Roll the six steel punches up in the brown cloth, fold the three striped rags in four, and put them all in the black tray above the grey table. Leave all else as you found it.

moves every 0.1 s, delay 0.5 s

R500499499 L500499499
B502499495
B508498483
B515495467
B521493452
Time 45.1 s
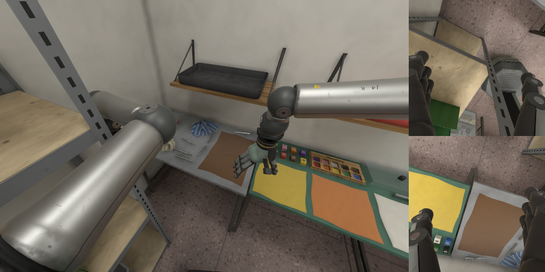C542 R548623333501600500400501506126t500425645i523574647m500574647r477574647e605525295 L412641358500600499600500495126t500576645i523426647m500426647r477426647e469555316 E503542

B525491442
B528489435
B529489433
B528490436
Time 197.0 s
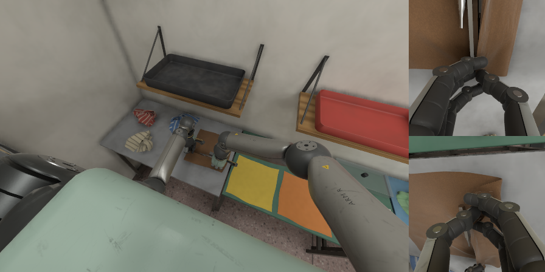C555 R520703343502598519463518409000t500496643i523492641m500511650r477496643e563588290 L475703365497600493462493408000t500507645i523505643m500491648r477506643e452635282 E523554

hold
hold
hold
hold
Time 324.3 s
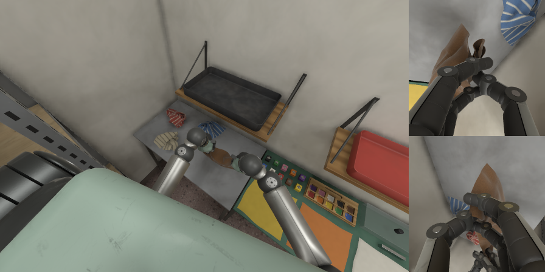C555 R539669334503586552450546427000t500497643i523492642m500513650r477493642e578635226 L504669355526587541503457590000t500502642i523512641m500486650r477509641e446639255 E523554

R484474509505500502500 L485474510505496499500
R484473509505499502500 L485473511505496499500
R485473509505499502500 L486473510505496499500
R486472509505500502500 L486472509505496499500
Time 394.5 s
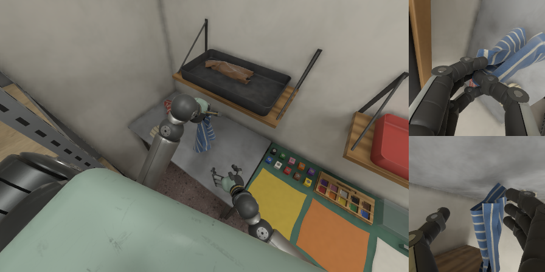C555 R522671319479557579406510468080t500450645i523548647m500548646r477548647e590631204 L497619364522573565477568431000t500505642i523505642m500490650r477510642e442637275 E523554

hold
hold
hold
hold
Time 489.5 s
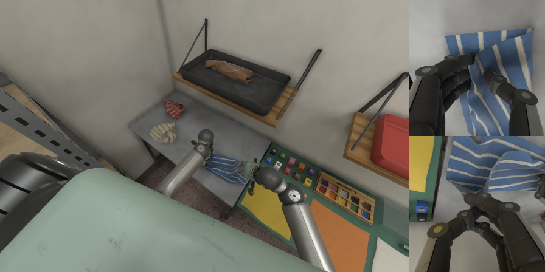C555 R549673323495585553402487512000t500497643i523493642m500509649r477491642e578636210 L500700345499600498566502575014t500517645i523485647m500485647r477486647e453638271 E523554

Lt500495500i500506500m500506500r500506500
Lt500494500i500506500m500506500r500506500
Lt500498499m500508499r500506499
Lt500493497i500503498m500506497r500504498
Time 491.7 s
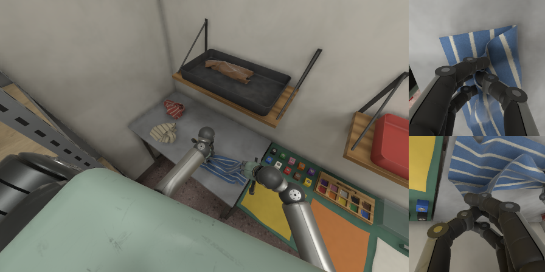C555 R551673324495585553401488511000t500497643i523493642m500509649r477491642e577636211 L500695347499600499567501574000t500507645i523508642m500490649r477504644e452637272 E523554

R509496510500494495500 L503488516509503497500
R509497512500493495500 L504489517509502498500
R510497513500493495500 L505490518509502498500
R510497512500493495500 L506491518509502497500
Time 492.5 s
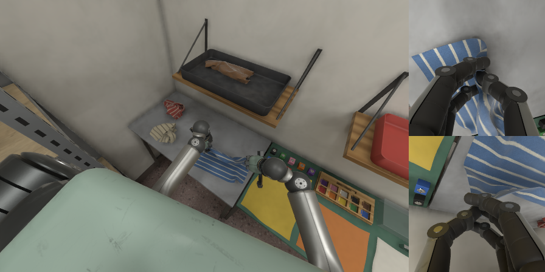C555 R558671332498585553400500495000t500497643i523493642m500509649r477491642e581634221 L501683361510597522573477565000t500507645i523508642m500489649r477504644e452638270 E523554

R499499499
hold
hold
hold
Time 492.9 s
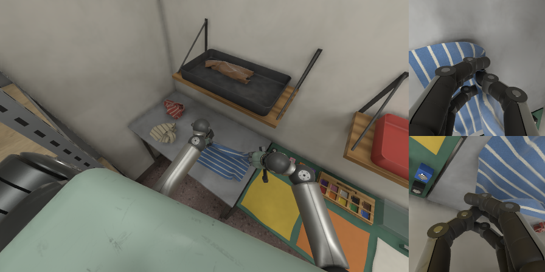C555 R561670336498585553401506488000t500497643i523493642m500509649r477491642e583633224 L503681367513594531573469561000t500506645i523508642m500489649r477504644e452638270 E523554

R500499498
hold
hold
hold
R503503504 L504504507500500501500
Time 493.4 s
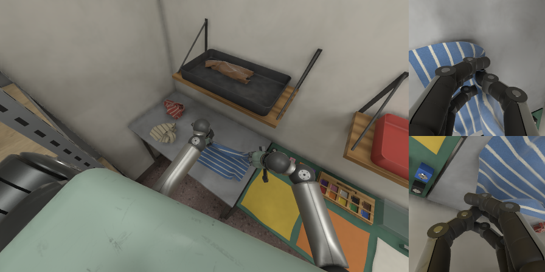C555 R561670336499585553401506488000t500497643i523493642m500509649r477491642e583633224 L503681367513594532573469561000t500506645i523508642m500489649r477504644e452638270 E523554

R505506509501500499500 L508509514501500501500
R506507512 L510511516501500502500
R506507511501500500500 L509511516501500502500
R505506510 L508510514501500502500
R505507508501500500500 L507510511501499502500
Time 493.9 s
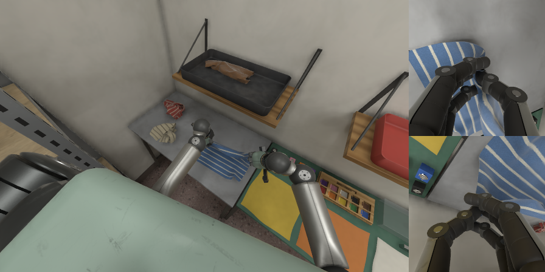C555 R561670336499585553401506488000t500497643i523493642m500509649r477491642e584633224 L503681367513594532573469561000t500506645i523508642m500489649r477504644e453637272 E523554

R505508508502500500500 L506511510501499503500
R505508508 L506511509501500503500
R504508508 L506511509500500503500
R504508508 L506511509500499503500
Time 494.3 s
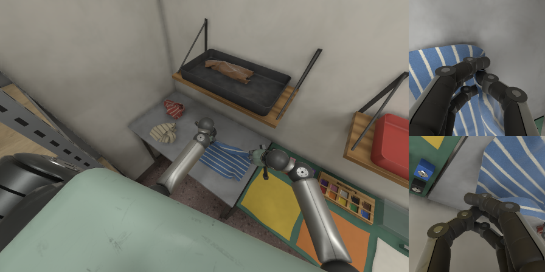C555 R564673341499584554401507488000t500497643i523493642m500509649r477491642e587631227 L507686374510594533574471561000t500506645i523508642m500489649r477504644e457635278 E523554

R504508508501500500500 L506511509
R504508507 L505510507501500502500
L503505504
L500501501500500501500
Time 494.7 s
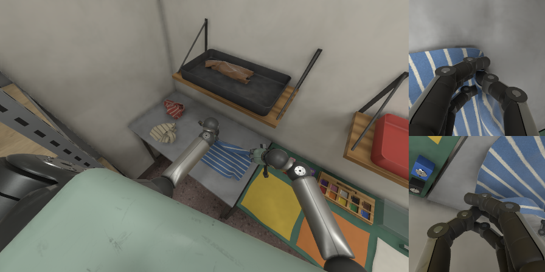C555 R567677345499583555401507488000t500497643i523493642m500509649r477491642e589630229 L510691379506594534574474561000t500506645i523508642m500489649r477504644e460633285 E523554

R499499499
hold
hold
hold
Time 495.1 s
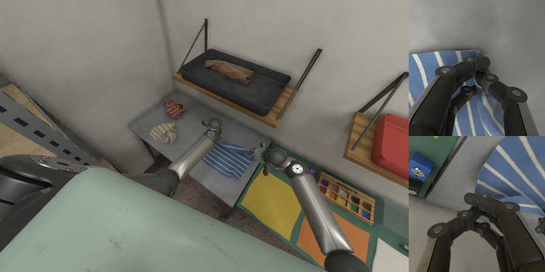C555 R569681349499583556401507488000t500497643i523493642m500509649r477491642e590629231 L513696383502594534575476562000t500506645i523508642m500489649r477504644e463631289 E523554

L500498499t500482490i500499500m500517493r500502499
Lt500495495i500487503m500506496r500491501
L499497499t500514499i500475504m500490498r500476503
Lt500520500i500470504m500485498r500470502
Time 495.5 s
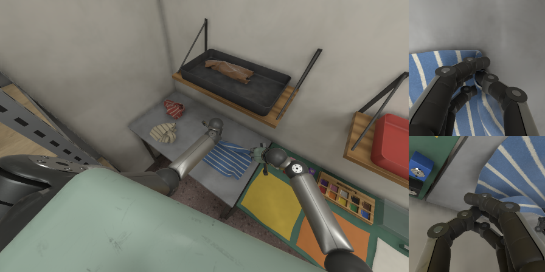C555 R569681349499583556401507488000t500497643i523493642m500509649r477491642e590629231 L513697383501594534575477562000t500506645i523508642m500489649r477504644e463631289 E523554

L499498499t500526501i500476502m500482498
L500497499t500517501i500483501m500488499r500486500
Lr500494500
L499497500t500503500
L499494500
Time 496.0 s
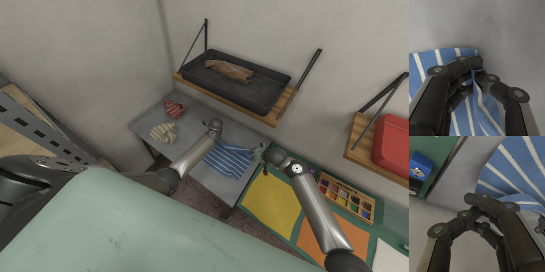C555 R569681349499583556401507488000t500497643i523493642m500509649r477491642e590629231 L513696383501594534575477562012t500513644i523489646m500483647r477486646e463631289 E523554

L499491499
L499490498
L499490498
L499489499
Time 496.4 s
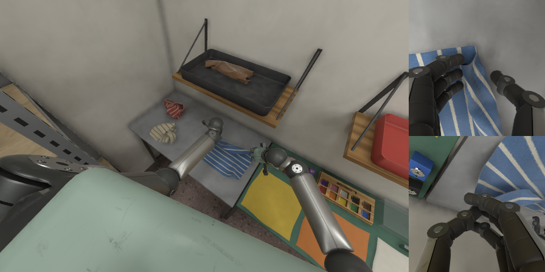C555 R568681349499583556401507488000t500497643i523493642m500509649r477491642e590629231 L513695383501594534575477562040t500530645i523473647m500472646r477473646e463631289 E523554

L499489499
L499489498
L499490498
L499493499
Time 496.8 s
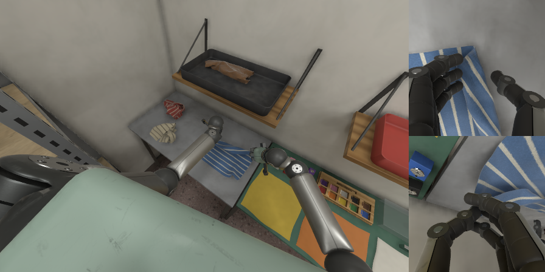C555 R569681349499583556401507488000t500497643i523493642m500509649r477491642e590629231 L512691383502594534575477562040t500530645i523472647m500472646r477472646e462631289 E523554

hold
hold
hold
L497502494500499497500t500497500i500504500m500503500r500503500
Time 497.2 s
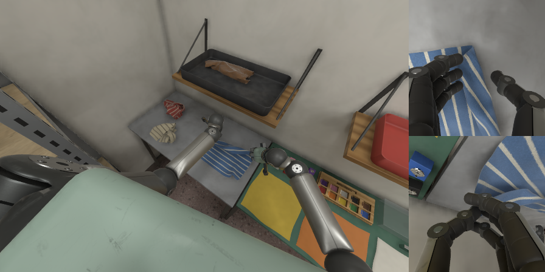C555 R569681349499583556401507488000t500497643i523493642m500509649r477491642e590629231 L512687383502594534575477562040t500530645i523472647m500472646r477472646e461631289 E523554

L494505489499498494500t500494500i500507500m500506500r500506500
L493506486499498494500t500490500i500510500m500510500r500510500
L494506487499498494500t500489500i500511500m500511500r500511500
L493506487499498494500t500490500i500505500m500510500r500504500
L494506487498498494500t500496500i500505500m500504500r500504500
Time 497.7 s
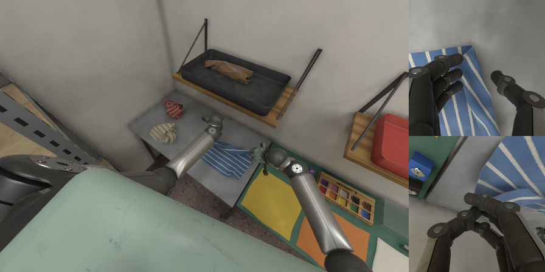C555 R569681349499583556401507488000t500497643i523493642m500509649r477491642e590629231 L512686383502594534575476562040t500530645i523472647m500472646r477472646e460632288 E523554

L493506488498498494500t500499500i500501500m500499500r500501500
L494506488499498494500t500496498i500504499m500502499r500504499
L495507490500498495500t500499500i500501500m500501500r500501500
L496508494500499497500t500499500i500501500m500501500
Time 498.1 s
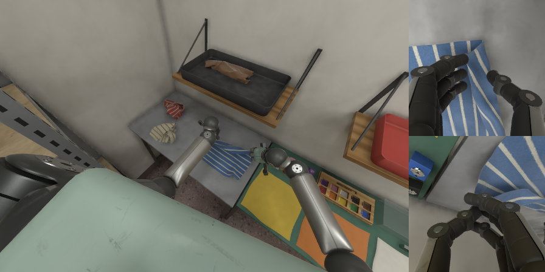C555 R569681349499583556401507488000t500497643i523493642m500509649r477491642e590629231 L510690377510594532570471565021t500520645i523482647m500481646r477482646e461635279 E523554

L498508497t500494498i500504499m500503499r500503499
L499508498t500488495i500507497m500506498r500506498e499500501
L500507499t500501501i500499500m500500501r500500501e498500502
L499507499t500501501i500499501m500499501r500499501
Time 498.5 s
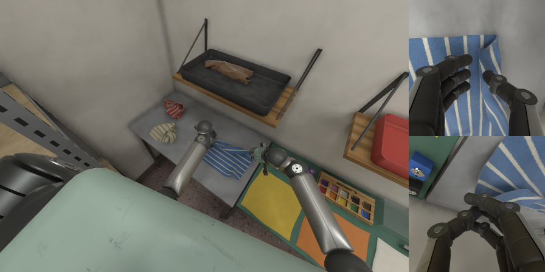C555 R569681349499583556401507488000t500497643i523493642m500509649r477491642e590629231 L507693372517594531565466568015t500516644i523486646m500484646r477485646e464636270 E523554

L499507500t500506503i500496502
R500499499 L500506499
L500503499
hold
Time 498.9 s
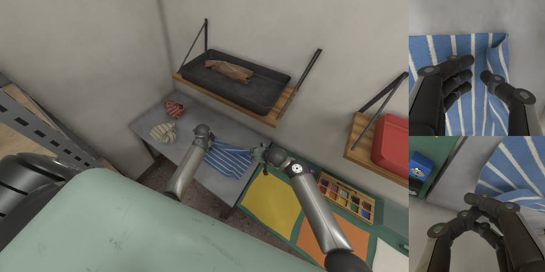C555 R569681349499583556401507488000t500497643i523493642m500509649r477491642e590629231 L506696371519593530564465568004t500510642i523490645m500488645r477488645e464636269 E523554

hold
L501501501497500502500t500503500i500498500m500498500r500496501
L502501502494500504500t500506500i500494500m500495500r500492501
L502500503494500504500t500509500i500491500m500490500r500486501
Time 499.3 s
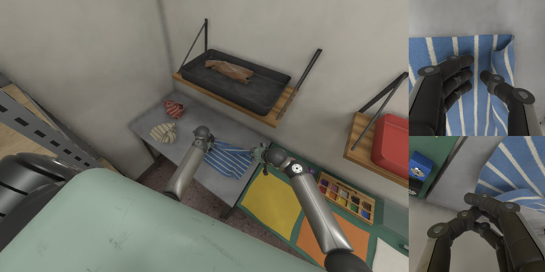C555 R569681349499583556401507488000t500497643i523493642m500509649r477491642e590629231 L507699371519593531564465568011t500514644i523487647m500486646r477487646e465636269 E523554

L502500503495500503500t500511500i500489500m500487500r500481501
L501500502495500503500t500512500i500487500m500483500r500477501
L500501502496500503500t500513500i500484500m500480500r500475501
L501502502497500502500t500513500i500481499m500479499r500473500
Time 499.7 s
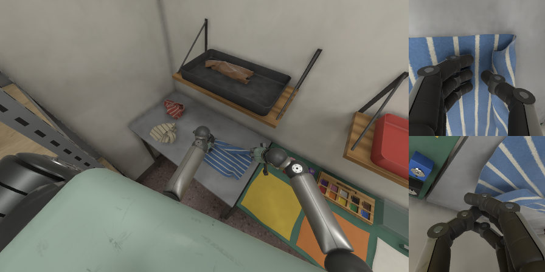C555 R569681349499583556401507488000t500497643i523493642m500509649r477491642e590629231 L507700372517595528565468569013t500516645i523486647m500486646r477487646e465635273 E523554

L501502501497500502500t500513500i500480499m500478499r500472499
L500503501497500502500t500513500i500479498m500478498r500472498
L500504501498500501500t500513500i500480497m500479498r500473497
L500504501499500501500t500513500i500481497m500481498r500475497
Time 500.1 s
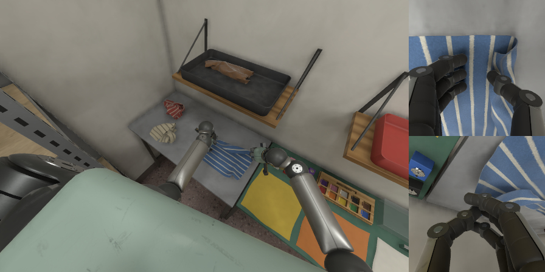C555 R569681349499583556401507488000t500497643i523493642m500509649r477491642e590629231 L508699373512597520566477571037t500527645i523474647m500473646r477473645e466633280 E523554

L500504501499500501500t500513500i500483498m500482498r500477497
L500504501499500501500t500513500i500492501m500484498r500481497
L500503501499500500500t500513500i500500503m500487499r500486498
L500502501500500500500t500509500i500505503m500494500r500493500
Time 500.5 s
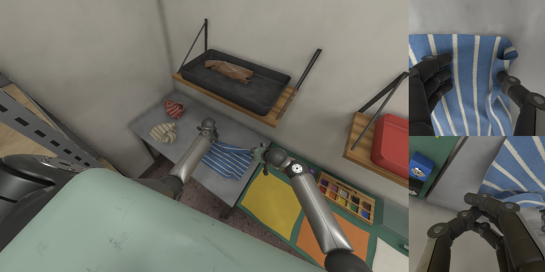C555 R569681349499583556401507488000t500497643i523493642m500509649r477491642e590629231 L509699375510598516567482572074t500541645i523451645m500450645r477450644e467632284 E523554

L501502501500500500500i500507503m500504503r500511505
L501502502500500500500i500508503m500513504r500518506
L502501502500500499500i500510504m500513504r500517505
L502502502500500499500i500509503m500511502r500514503
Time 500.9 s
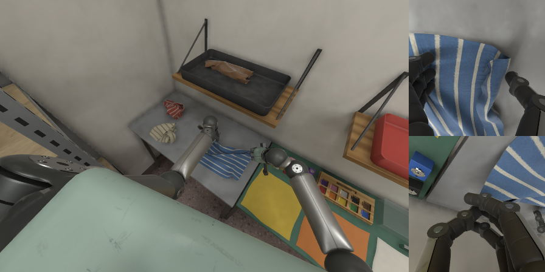C555 R569681349499583556401507488000t500497643i523493642m500509649r477491642e590629231 L510699375508599512567486572108t500555645i523434644m500429643r477425641e468630288 E523554

L502502502500500499500i500508502m500508501r500511502
L501502502500500499500m500507501r500510502
L502502503500500499500m500503501
L502502502m500499500
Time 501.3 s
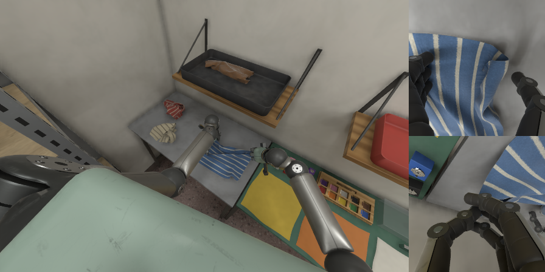C555 R569681349499583556401507488000t500497643i523493642m500509649r477491642e590629231 L511699376506599511567488573112t500562645i523436646m500432645r477430644e469629290 E523554

L502502502i500504500
L501502502501500499500i500503500
L501502502500500500500i500502500
L502502502r500503501
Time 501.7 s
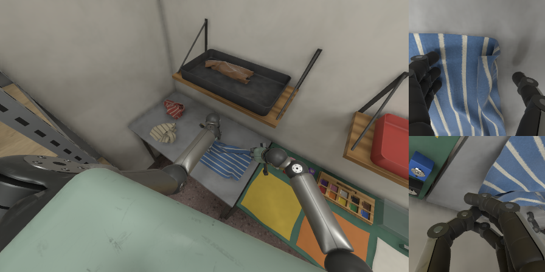C555 R569681349499583556401507488000t500497643i523493642m500509649r477491642e590629231 L512699377505599509567490573104t500562645i523441647m500441647r477440646e471627293 E523554

L502501502i500499500
L501501502i500499500
L501501502501500499500i500498499r500503500
L502501502i500498499
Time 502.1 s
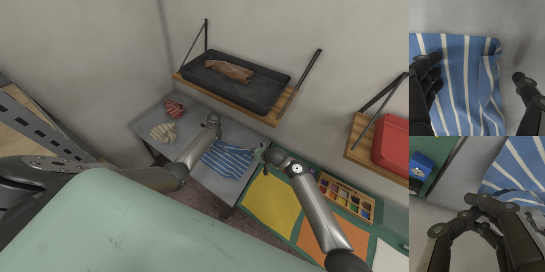C555 R569681349499583556401507488000t500497643i523493642m500509649r477491642e590629231 L513699378505600508568491573105t500562645i523444647m500440647r477441647e472626295 E523554

L502501502500500500500i500498499r500502500
L501501502i500498500r500502501
L501500501
L500500500r500502501
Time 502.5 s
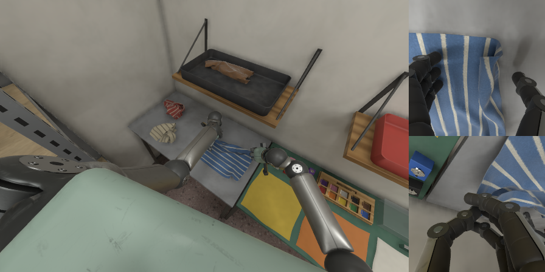C555 R569681349499583556401507488000t500497643i523493642m500509649r477491642e590629231 L514699379504600507568492573105t500562645i523442647m500440647r477440647e473625296 E523554

Lr500502501
hold
hold
L497495500503496499500t500497500i500503500m500504500r500504500
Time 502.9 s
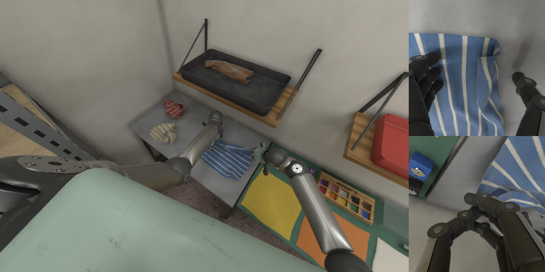C555 R569681349499583556401507488000t500497643i523493642m500509649r477491642e590629231 L515700380504600506568493573105t500562645i523440647m500439646r477440646e474623297 E523554

L495490499505493498500t500493500i500507500m500508500r500507500
L494488499505494498500t500490500i500510500m500511500r500509500
L495487499504498499500t500490500i500511500m500511500r500510500
L495487499504500499500t500492500i500512500m500511500r500511500
L495488499504500498500t500494500i500512500m500512500r500511500
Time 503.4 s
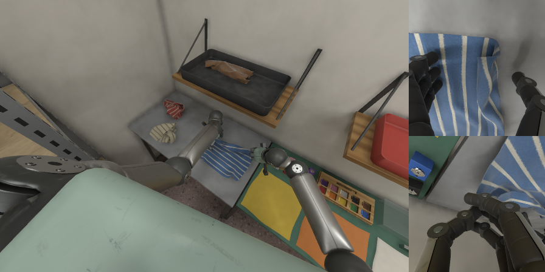C555 R569681349499583556401507488000t500497643i523493642m500509649r477491642e590629231 L514699380504600508566492575104t500562645i523440647m500440646r477441647e473624296 E523554

L496492498503500498500t500494500i500512500m500512500r500511500
L496496498503500499500t500493500i500512500m500512500r500512500
L496498498504500499500t500492500i500512500m500512500r500512500
L496498499504500498500t500491500i500512500m500512500r500512500
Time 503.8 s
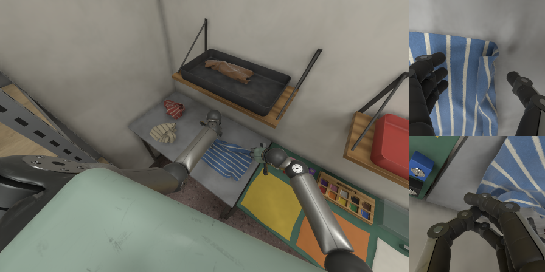C555 R569681349499583556401507488000t500497643i523493642m500509649r477491642e590629231 L512694380506599515562485577082t500552645i523452647m500453646r477452647e470628292 E523554

L496498499504500498500t500491500i500512500m500512500r500512500
L496498499504500498500t500490500i500511500m500510500r500511500
L496498498503500499500t500489500i500505500m500505500r500506500
L496498498503500499500t500488500i500504500m500504500r500505500
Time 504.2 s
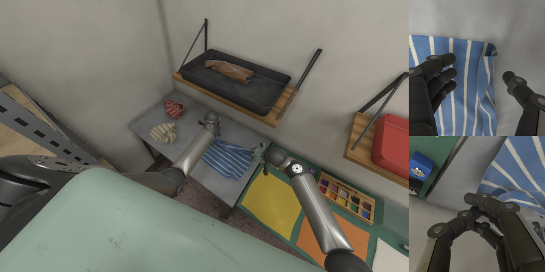C555 R569681349499583556401507488000t500497643i523493642m500509649r477491642e590629231 L511691380508598520562479576062t500546645i523466647m500466646r477465647e468630288 E523554

L496498498504500498500t500487500m500502500
L497499496504500498500t500497499i500503500r500503500e494504490
L497499496504500499500t500492498i500505499m500505499r500505499
L497500496504500499500t500497500i500501500m500501500r500500499
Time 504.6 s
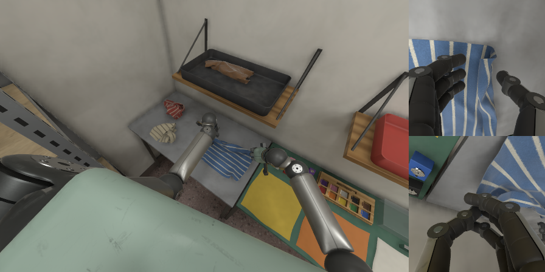C555 R569681349499583556401507488000t500497643i523493642m500509649r477491642e590629231 L509691380510596525561474575040t500535645i523478647m500478646r477478647e466632284 E523554

L497500496504500498500t500497500i500501500r500500499
L497500496504500498500t500492498i500502499m500503499r500502499
L497499496504500498500t500498500i500498500m500498500r500498500
L497500496503500498500
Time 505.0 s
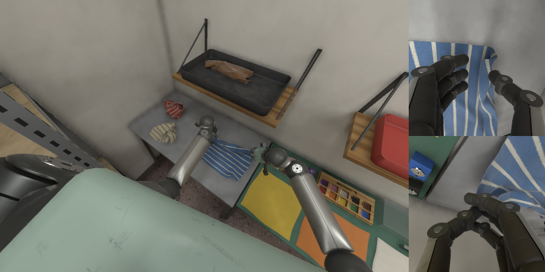C555 R569681349499583556401507488000t500497643i523493642m500509649r477491642e590629231 L508691379512594531560468573028t500526645i523481647m500480646r477481647e464634279 E523554

L498500496503500499500r500498501
L498500496504500499500
L497500497504500498500
L497500497504500498500
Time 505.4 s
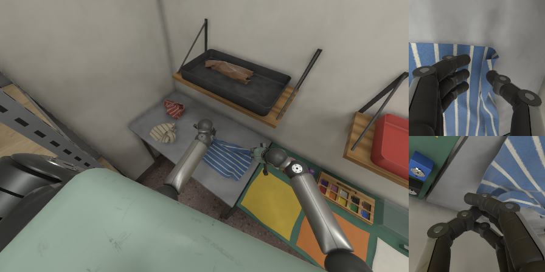C555 R569681349499583556401507488000t500497643i523493642m500509649r477491642e590629231 L507691377515592536559462571020t500520644i523483646m500483646r477482646e463635274 E523554

L497500496504500499500
L498500496503500499500
L498501497
L499501498
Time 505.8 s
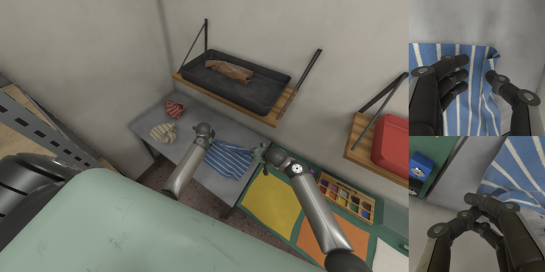C555 R569681349499583556401507488000t500497643i523493642m500509649r477491642e590629231 L506691376517590541559457569024t500521645i523480646m500480646r477480647e462636269 E523554

L499504499
L499507499
L499509499
L499509499
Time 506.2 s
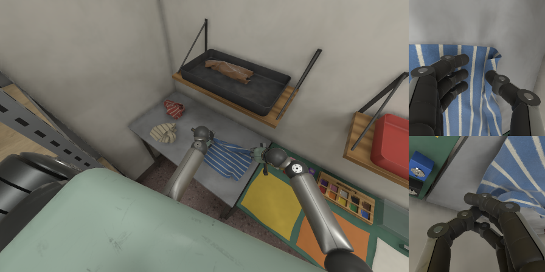C555 R569681349499583556401507488000t500497643i523493642m500509649r477491642e590629231 L505691375518588544558454567024t500521645i523480646m500480646r477480647e462637266 E523554

L500509500
L500508500
L500504499
hold
